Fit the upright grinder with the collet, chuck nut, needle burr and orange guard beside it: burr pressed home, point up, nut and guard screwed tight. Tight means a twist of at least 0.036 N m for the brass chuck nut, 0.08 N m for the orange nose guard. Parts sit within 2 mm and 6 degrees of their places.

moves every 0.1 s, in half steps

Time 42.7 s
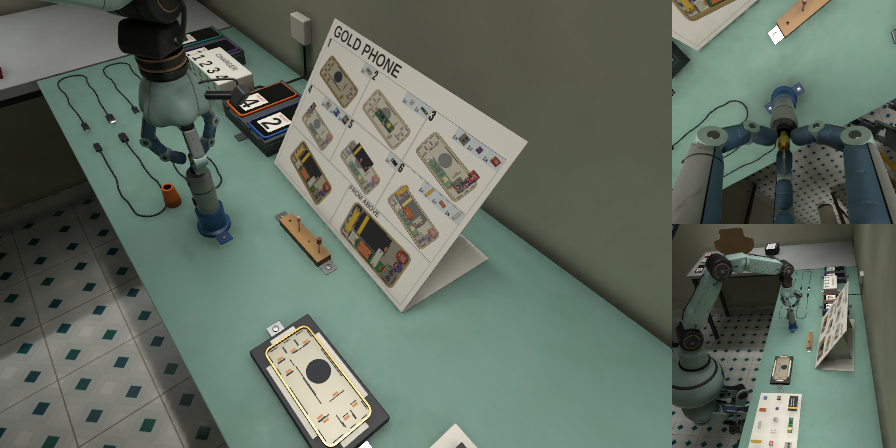C548 R446597373499600501453500412018t500483633i515508633m486509633e423504294

R500500500500504500500t500505500i496498500m504497500
R500500500500516500500
R500500500500552500500t500505500i496498500m505497500
R500500500500590500500t500499500i496497500m505497500
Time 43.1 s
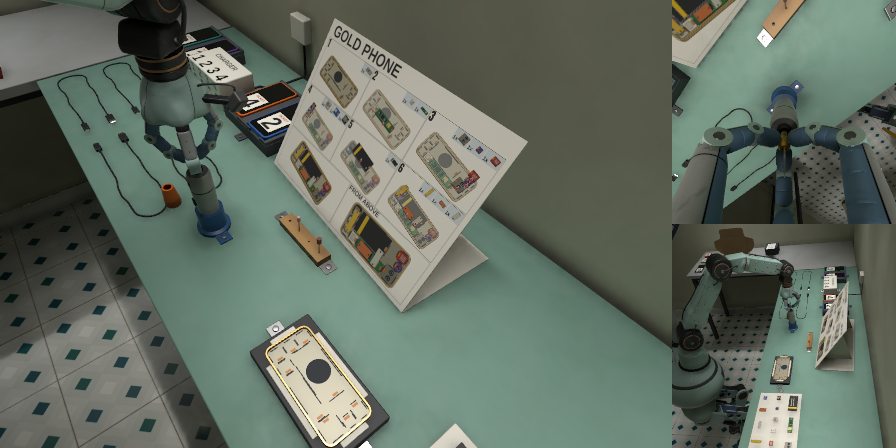C548 R446597373499600501431500428010t500487633i512507633m489506633e423504294

R500502500498608499500t500500499i499499499m501499499
R500502500498610499500t500504497i495497496m504497496
R500500500500612500500t500508495i492496493m508495492
R500500500500610500500t500509495i490495492m510494492
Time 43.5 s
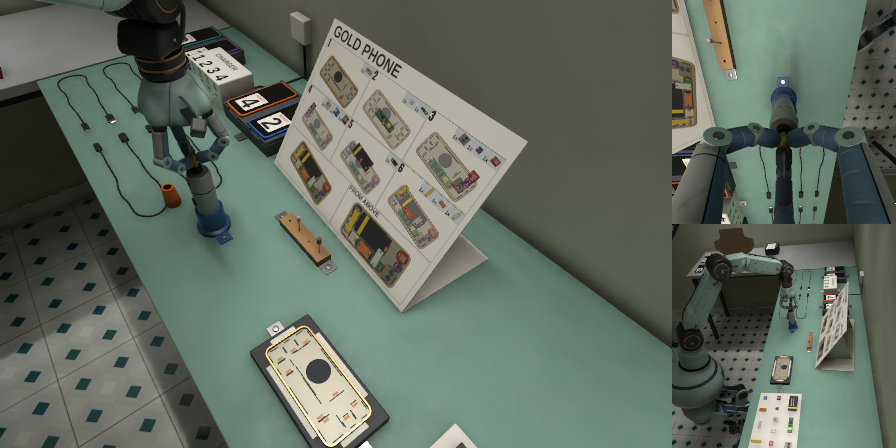C548 R446597373500600501400500502008t500488632i511506632m490506632e422504294

R500500500500612500500i490495493
R498498499498612499500t500507496
R498498499498612499500
R498500499500614500500
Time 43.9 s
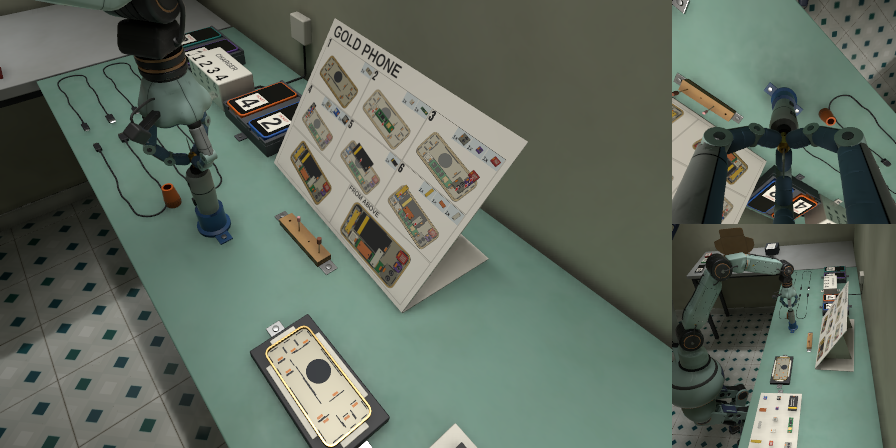C548 R446597373501600500435500576007t500488632i510506631m490505632e422504295

R498500499501614498500
R498498499500610500500
R498498499500612500500
R498500499500612500500
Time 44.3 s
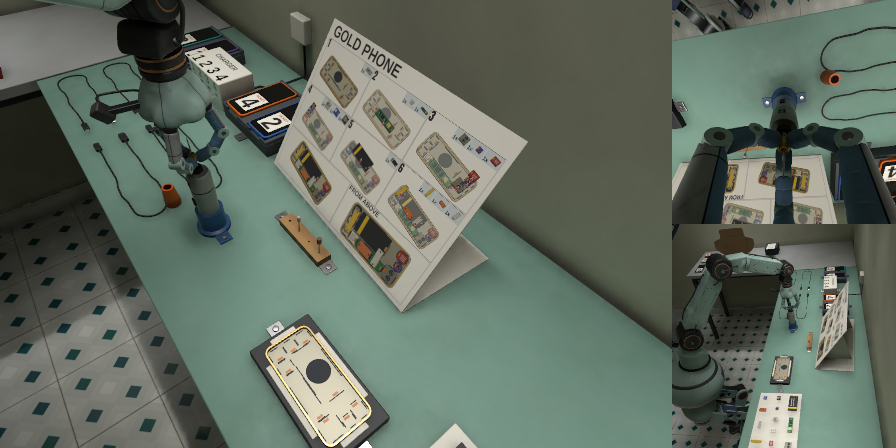C548 R446597373501600500512500599007t500488632i510506631m490505632e422504295

R498500499500610500500
R498498499500612500500
R498498499498612499500
R500500500500612500500
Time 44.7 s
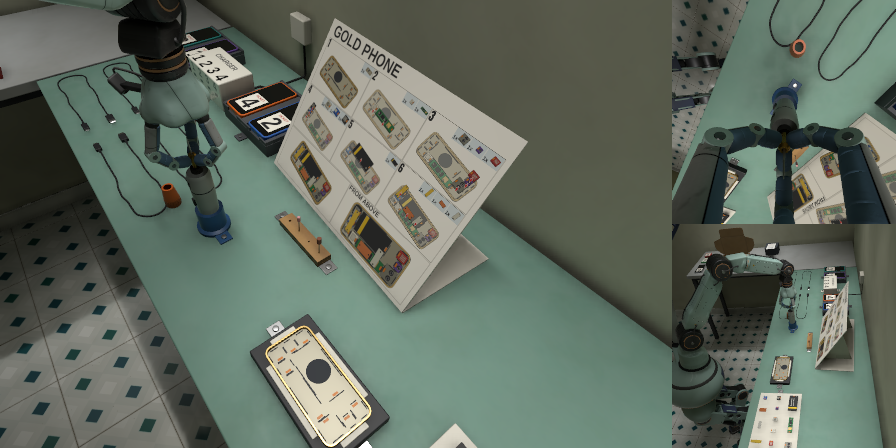C548 R446597373500600499582501557007t500489632i510506632m490506632e422504295

R497500501500612500500
R497498501500610500500
R498500499500612500500
R498500499499612497500
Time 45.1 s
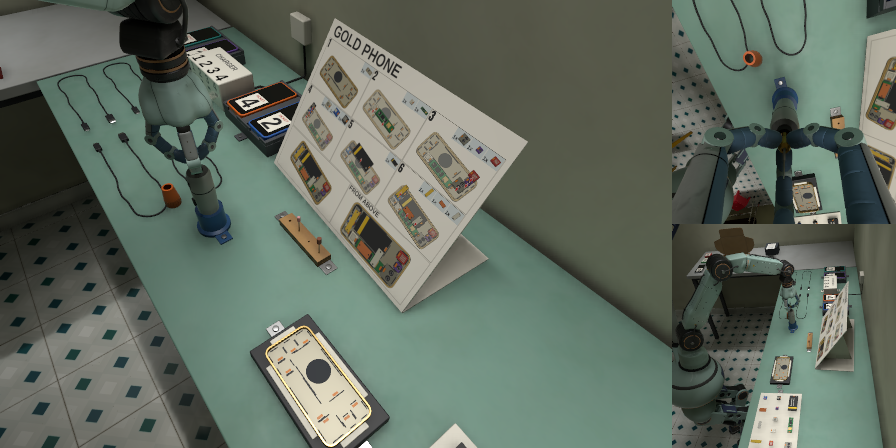C548 R446597373499600500597501477007t500489632i510506632m490506632e423504295

R500500500499612497500
R499500502500612500500
R500498500500612500500
R500500500500610500500
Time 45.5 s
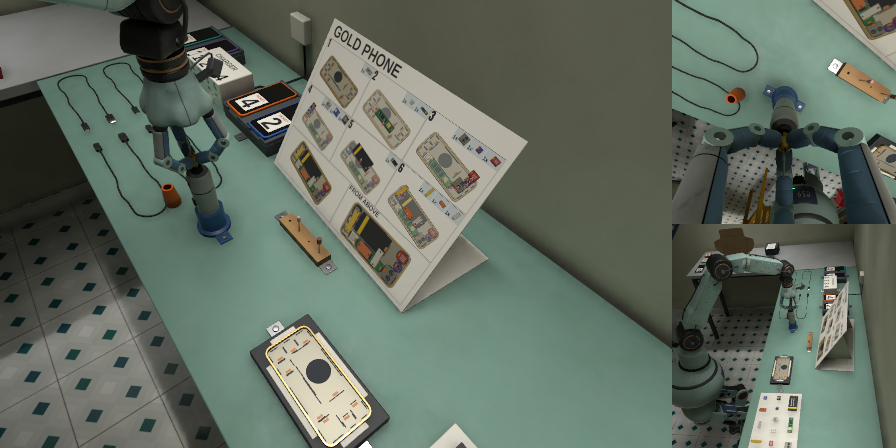C548 R446597373499600500548500412007t500489632i510506632m490506632e423504295

R500500500501612498500
R500498500501606498500
R498500499498564499500
R498500499500524500500
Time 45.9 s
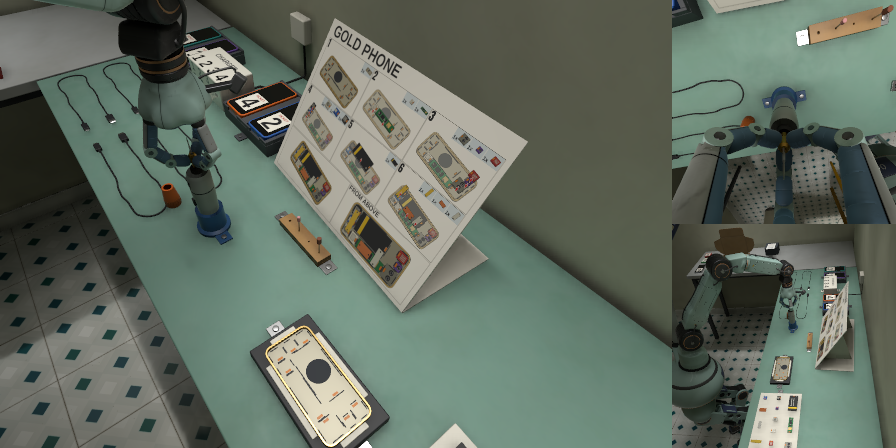C548 R446597373499600500490500401007t500489632i510506632m491506632e423504295

R500498500500504500500
R500498500
hold
Rt500505496i493496495m507495494
R500500500500496500500t500502499i498499499m503498499
